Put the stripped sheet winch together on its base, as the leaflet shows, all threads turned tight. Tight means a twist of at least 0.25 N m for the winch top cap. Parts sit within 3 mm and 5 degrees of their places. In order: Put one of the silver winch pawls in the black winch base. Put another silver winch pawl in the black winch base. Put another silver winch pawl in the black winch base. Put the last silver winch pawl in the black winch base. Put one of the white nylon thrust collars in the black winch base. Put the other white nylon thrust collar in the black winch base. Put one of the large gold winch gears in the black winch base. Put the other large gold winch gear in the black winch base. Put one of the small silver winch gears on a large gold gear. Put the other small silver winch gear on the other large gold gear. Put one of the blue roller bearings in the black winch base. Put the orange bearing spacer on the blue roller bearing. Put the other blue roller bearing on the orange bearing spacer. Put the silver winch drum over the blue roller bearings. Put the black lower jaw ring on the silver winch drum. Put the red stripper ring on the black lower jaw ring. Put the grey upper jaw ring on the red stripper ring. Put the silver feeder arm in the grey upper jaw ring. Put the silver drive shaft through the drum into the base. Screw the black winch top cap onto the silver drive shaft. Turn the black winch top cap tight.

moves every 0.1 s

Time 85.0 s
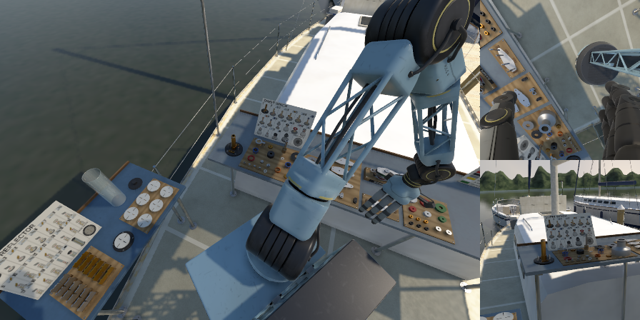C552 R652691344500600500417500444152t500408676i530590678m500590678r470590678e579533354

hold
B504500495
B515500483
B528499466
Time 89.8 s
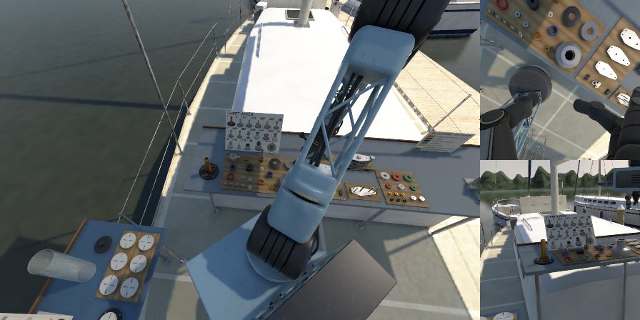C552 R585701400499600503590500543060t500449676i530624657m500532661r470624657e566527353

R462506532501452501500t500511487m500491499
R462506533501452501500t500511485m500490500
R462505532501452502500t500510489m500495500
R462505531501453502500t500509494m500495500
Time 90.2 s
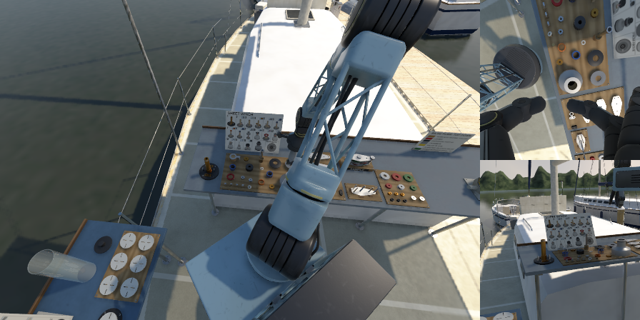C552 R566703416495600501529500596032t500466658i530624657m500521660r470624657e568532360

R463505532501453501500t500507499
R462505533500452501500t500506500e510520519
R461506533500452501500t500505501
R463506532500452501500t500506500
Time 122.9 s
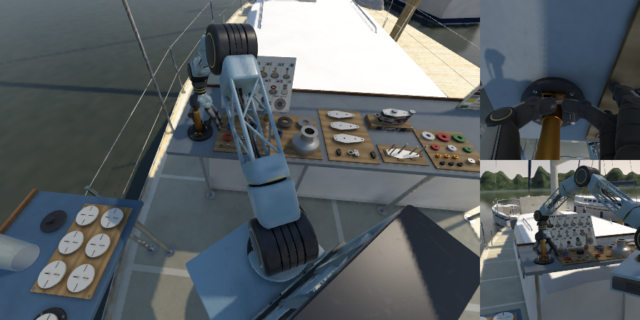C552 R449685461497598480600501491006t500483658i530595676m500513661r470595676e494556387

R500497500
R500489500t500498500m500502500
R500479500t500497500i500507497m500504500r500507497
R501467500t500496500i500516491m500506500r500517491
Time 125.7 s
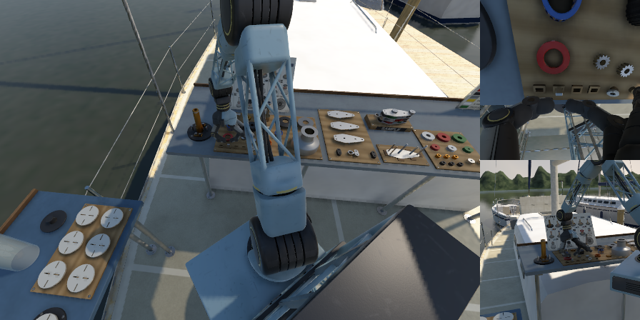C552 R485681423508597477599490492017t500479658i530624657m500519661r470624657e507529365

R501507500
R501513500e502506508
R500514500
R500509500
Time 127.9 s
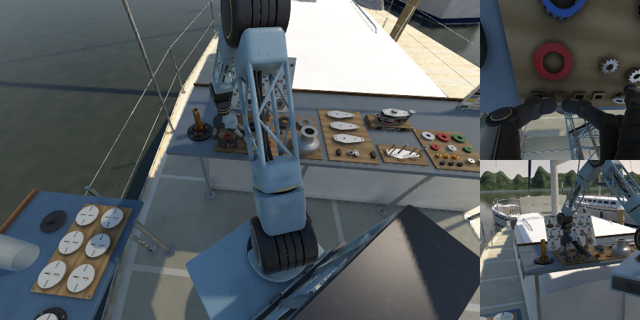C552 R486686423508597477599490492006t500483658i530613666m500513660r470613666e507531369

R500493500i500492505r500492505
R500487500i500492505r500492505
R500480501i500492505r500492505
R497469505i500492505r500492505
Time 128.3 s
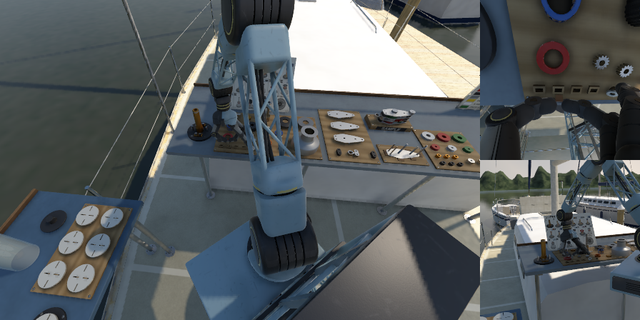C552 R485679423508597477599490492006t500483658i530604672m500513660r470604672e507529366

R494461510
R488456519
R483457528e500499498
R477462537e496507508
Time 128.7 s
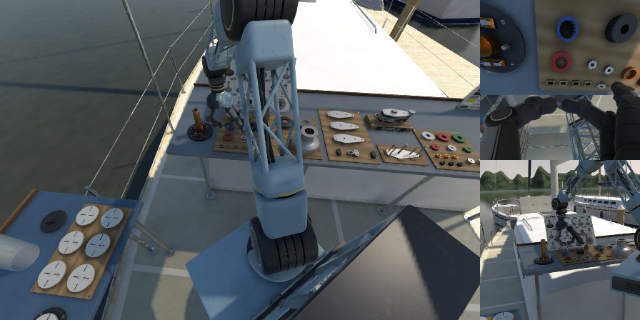C552 R479660433508597477599490492006t500483658i530599675m500513660r470599675e508525361

R473469543e490515517
R469478546e486523525
R466487548e483530530
R465497547e480535533
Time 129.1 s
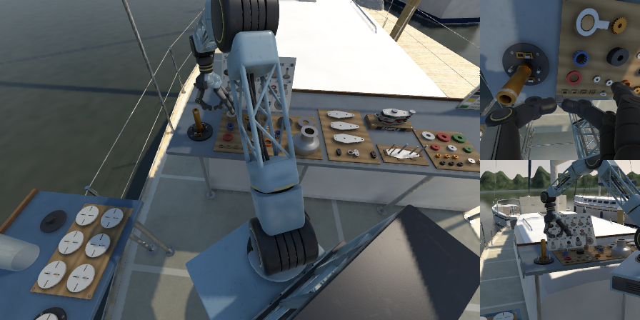C552 R465651452508597476599490493006t500483658i530599675m500513660r470599675e502534370

R465506544e479539533
R467515535e480539529
R471523526
R476530516
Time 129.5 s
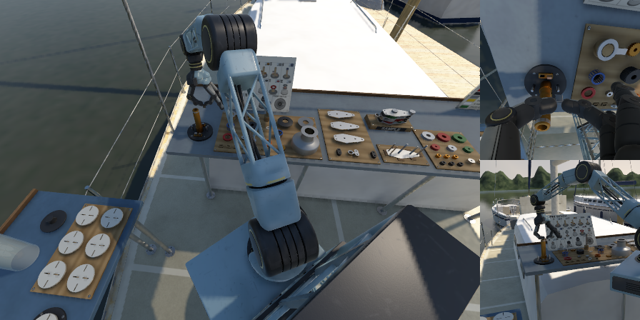C552 R453657465509597476599489493006t500483658i530599675m500513660r470599675e493550383

R481535507
R486536497
R490535491
R494528489
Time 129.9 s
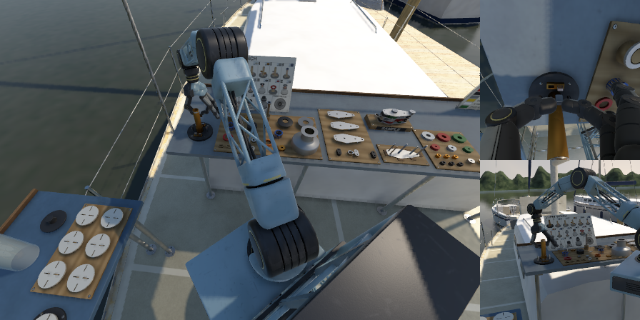C552 R446673464509597476599489493006t500483658i530599675m500513660r470599675e488558387

R498522490
R500512493
hold
hold
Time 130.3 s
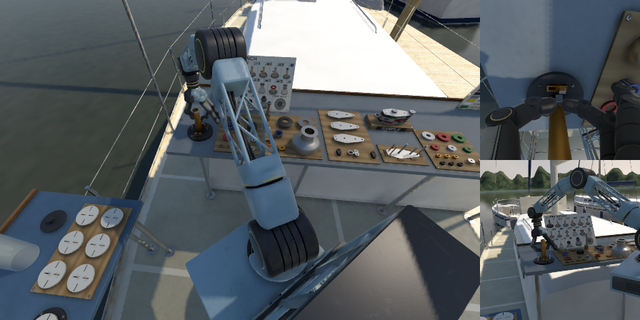C552 R446678462508597477599490493006t500483658i530599675m500513660r470599675e487558386

hold
R495504500501501505500
R491509501502501509500
R494511501501500507500t500506497m500493497r500499500
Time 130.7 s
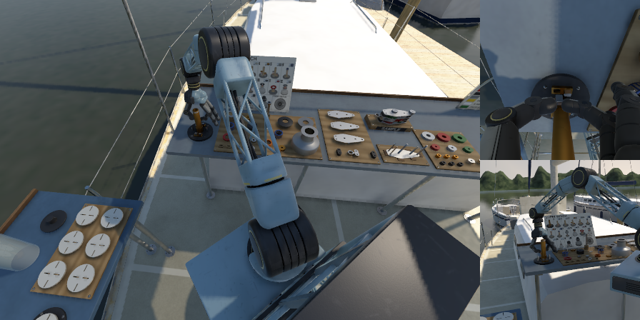C552 R444680462501598478600497492006t500483658i530599675m500513660r470599675e489558387

R496510500
R498508500
R500506500r500498501
R501504500
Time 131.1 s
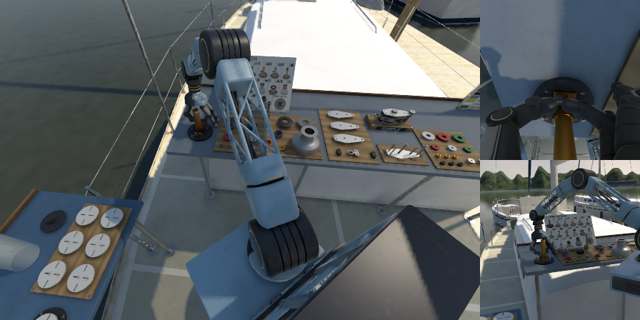C552 R443684462500598478600498492006t500483658i530599675m500513661r470597676e490559388

R500503500e503501502
R500502500e503501502
R501502500
hold
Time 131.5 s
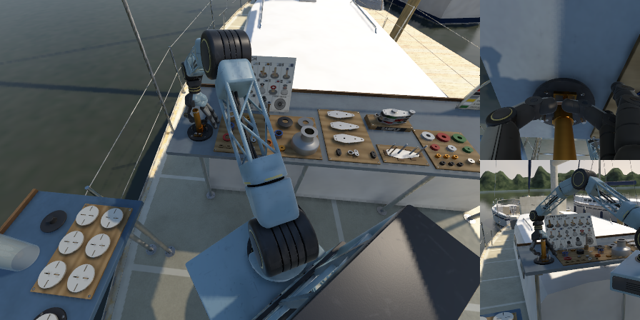C552 R443685462500598478600498492006t500483658i530599675m500513660r470596676e490560389

hold
Rt500503498m500496498
R500500500t500501500m500499500
R500499500t500499500m500501500
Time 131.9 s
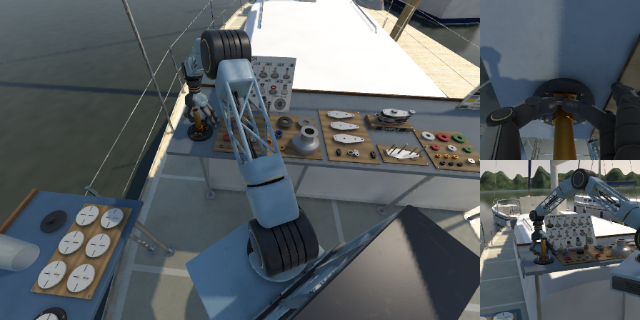C552 R443684462500598478600498492006t500483658i530599675m500513660r470596676e490560389

R500497500
R500489500t500498500m500502500
R500477500t500496500i500511494m500505500r500512494
R500463500t500493500i500515491m500508500r500517490
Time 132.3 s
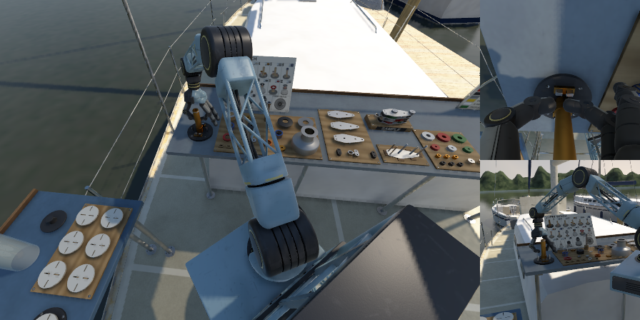C552 R443678462500598478600499492013t500480658i530606672m500516660r470603673e491557387

R500453500500499500500t500492500i500513492m500508500r500520487
R500449500499495499500t500495500i500514489r500516488
R501452499497490499500r500511491e504491494
R506463496496485498500i500507494r500507494
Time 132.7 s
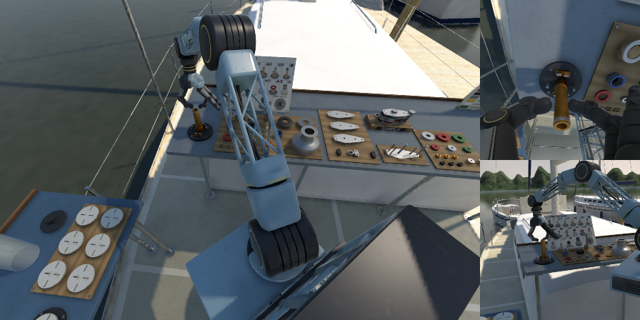C552 R444657462503597476600498502025t500475658i530621660m500523661r470621660e492550382

R514472492496482497500i500504496
R524481485495476496500
R535489478494469495500i500502498r500501499
R545497473493462493500
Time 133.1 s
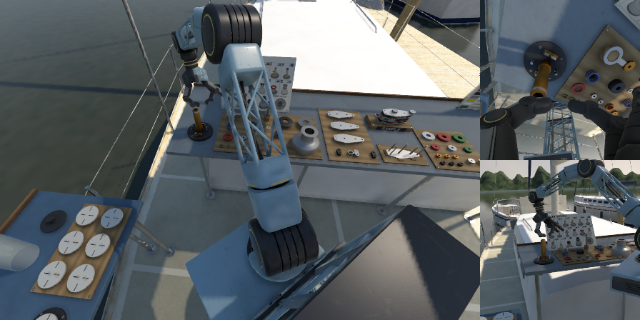C552 R456649455519595474591493542026t500474658i530624657m500523661r470624657e495544378

R549504468494456490500e511475481
R548510468495453489500
R546514469497453488500
R543516470499456488500
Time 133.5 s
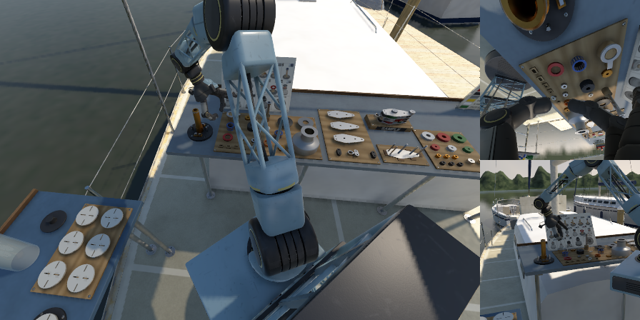C552 R477654442546588492542486590026t500474658i530624657m500523661r470625657e499533368

R539517472501458489500
R538517474502461490500e509475468
R535518476503465492500
R533519477504467493500
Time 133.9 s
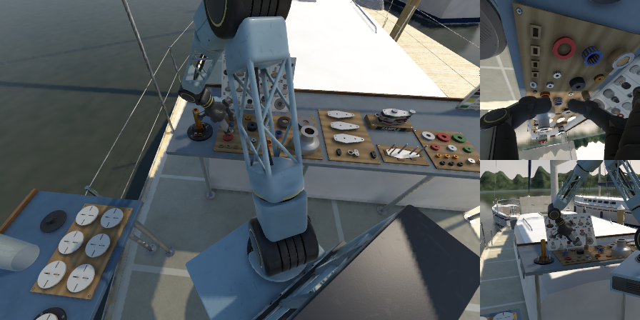C552 R494661432554581524486481597026t500474658i530624657m500523661r470625657e503521354

R529517479503472494500
R523516482503478496500e499489481
R520515486503482497500
R519514486503483497500
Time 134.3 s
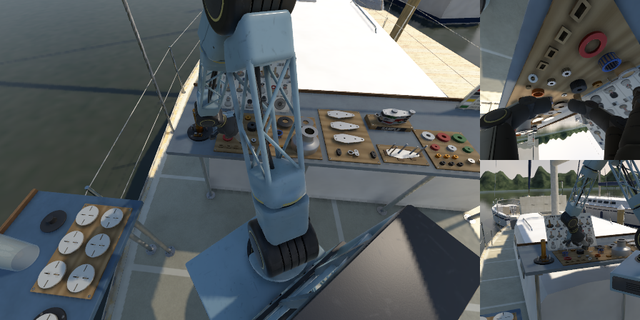C552 R504668426548576545453479586026t500474658i530624657m500523661r470625657e503516346

R520513487503484498500
R519515487502485498500
R518517488502486498500
R517518489503486498500e512505514
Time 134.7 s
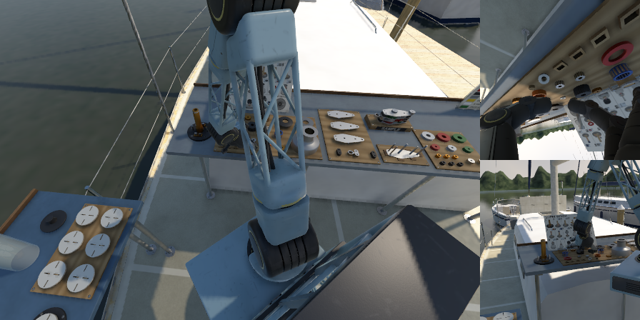C552 R512675421539572557435478572026t500474658i530624657m500523661r470625657e504516345

R515519490503488499500e518509521
R512521493502490500500e514512525
R507519496501493500500e507513523
R503511498
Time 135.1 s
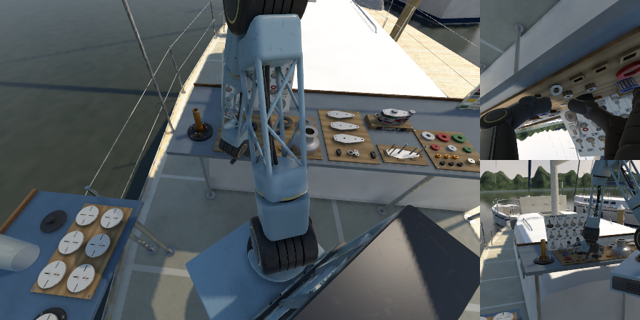C552 R516683418531570564426476563026t500474658i530624657m500523661r470625657e510520354

hold
hold
hold
R498506499501500497500
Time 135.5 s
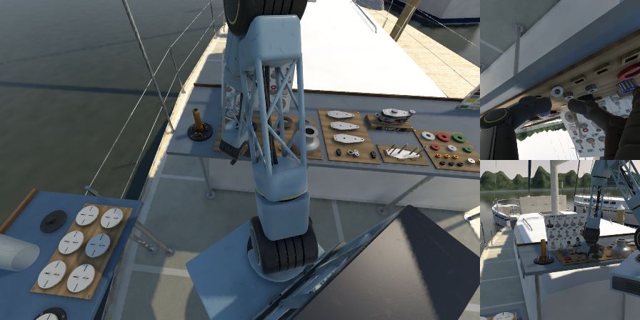C552 R516683418532570564426476563026t500474658i530624657m500523661r470625657e510521356

R497511497501501494500
R498512499501501495500
R501508502
R503505502
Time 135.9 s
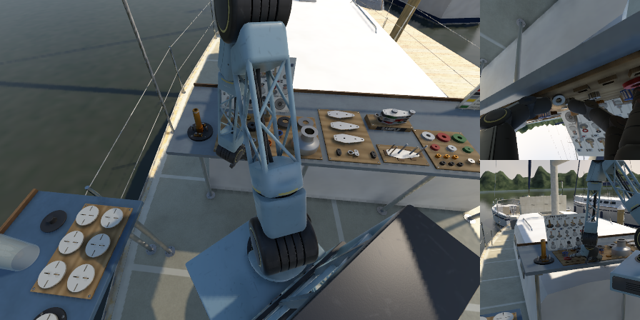C552 R516687418536567565425480563026t500474658i530624657m500523661r470625657e505526362

R502503502
hold
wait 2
Rt500504500m500496500
Rt500505500m500494500
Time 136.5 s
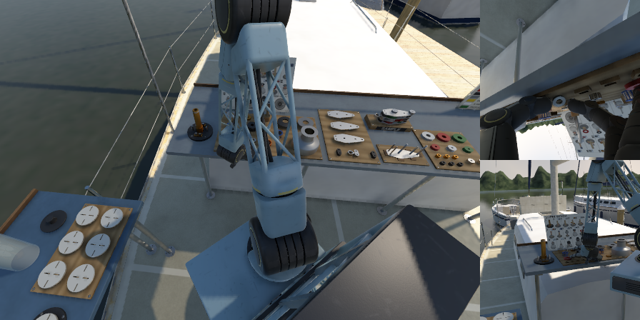C552 R516688418536567565425480563024t500475658i530624657m500522661r470625657e505527363

Rt500505500
Rt500504500m500494500
Rt500503500m500494500
Rt500503500m500494500
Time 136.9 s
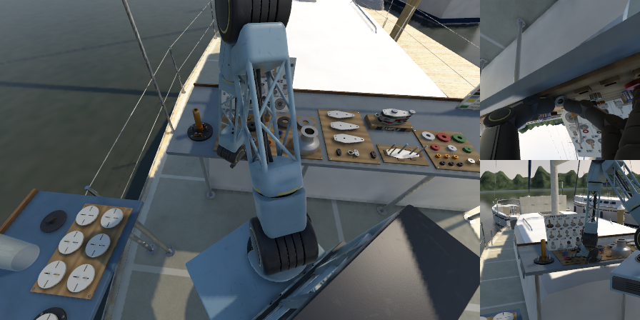C552 R516688418536567565425480563012t500480658i530624657m500515661r470625657e505527363

Rt500504499m500494499
Rt500504499m500494499
Rt500500499m500499499
Rt500502499i500498502m500497498r500498502
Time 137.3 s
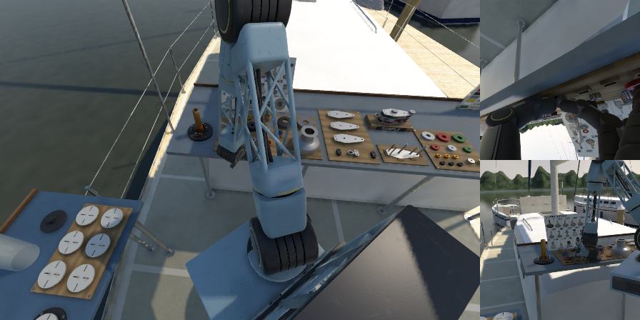C552 R516688418536567565425480563003t500483658i530624657m500509660r470625657e505527363

Rt500503499i500493506m500495498r500493506
Rt500503499i500493506r500493506
Ri500492506r500492506
R500498500t500503499i500492506r500492506
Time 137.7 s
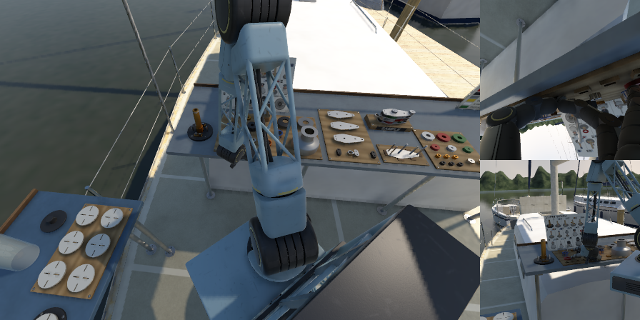C552 R516688418536567565425480563000t500484658i530617663m500506658r470617663e505527363

R500497500t500504498i500492506r500492506
R500496500i500492505m500497499r500492505
R498491500i500493504r500492505
R496483502499501500500i500494503r500494504
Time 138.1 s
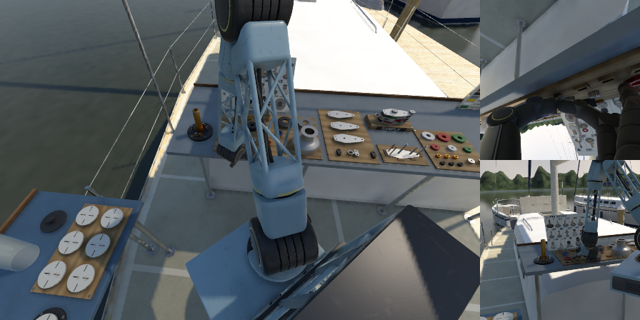C552 R516686418536567564425480563000t500485658i530607670m500506658r470607670e505525360

R489476505498503501500i500494503r500494503
R479471510496505502500i500495503r500496502
R472469513495506503500
R469471514495507504500r500498501e502487476
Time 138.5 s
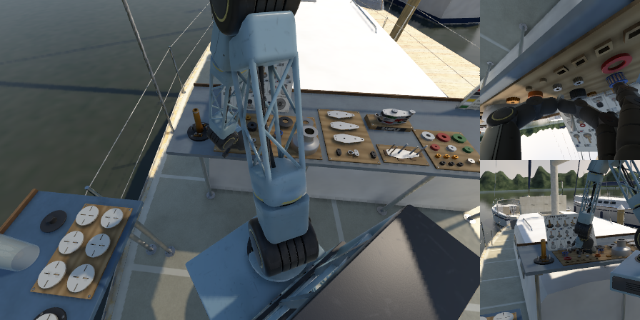C552 R508674422538572559430481569000t500485658i530601673m500506658r470602673e505516347

R469475515495508504500e504493487
R469477516494509504500e502496493
R465477516494510504500e500499497
R463477516494510505500e500501502
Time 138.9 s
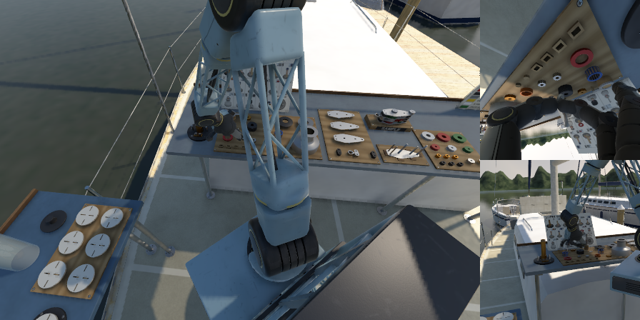C552 R494663428541578547441483579000t500485658i530600674m500506658r470600674e506514343

R461477518493511507500e500504508
R455475522492513508500e499508515
R449474525492515509500e496513522
R445476526492516510500e493517527
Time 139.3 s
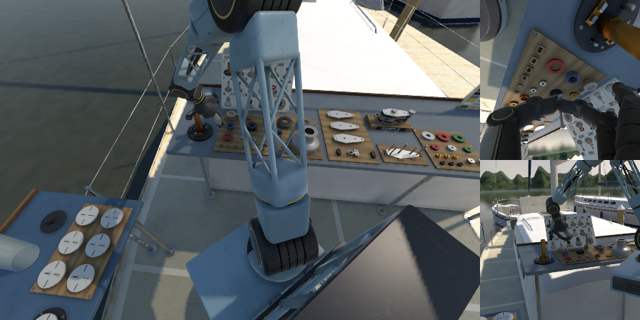C552 R474653436538587530459487590000t500485658i530600674m500506659r470600674e505518349

R444479526493516511500e491520530
R444484526494516511500
R445491525494514511500
R451500523496512509500
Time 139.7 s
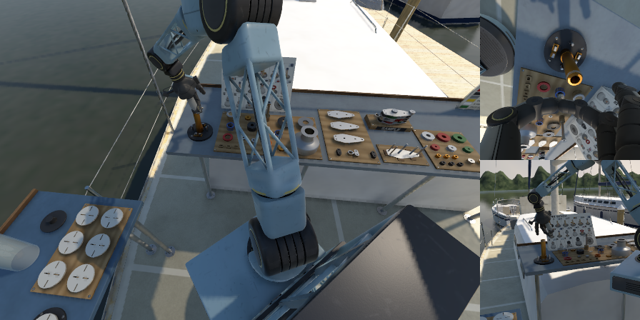C552 R449646447529595513482492598000t500485658i530600674m500506659r470600674e499528362

R460509519497510507500
R471518513498507506500
R483527509499506505500
R493537505500505505500e499517517
